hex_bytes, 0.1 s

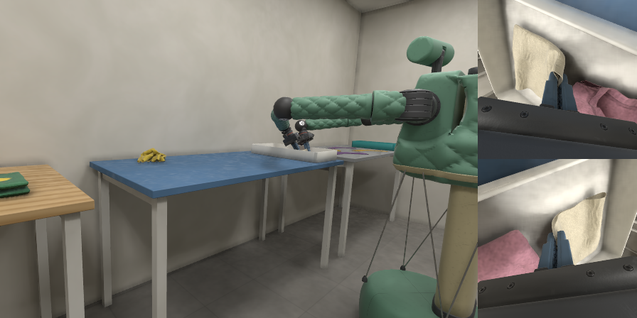R 502 192 1897, 20 84 -51, 60 -52 -61, 3. L 415 190 1815, 53 83 -18, -60 51 62, 4. Base. Camera 1040, 1 14 99, 100 -4 0

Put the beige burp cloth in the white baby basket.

8077DF81A80A7FE7FBFFF80682481A7ED7FB80AF3F800800800
